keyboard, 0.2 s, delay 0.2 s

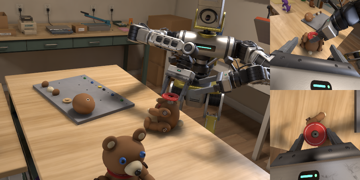R 194 479 1063, -31 87 -39, -78 0 62, 77. L 296 412 1022, -85 43 31, 34 0 94, 110. Base. Camera 625, 3 40 92, 100 -8 0

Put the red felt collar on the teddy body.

R> f7 x10
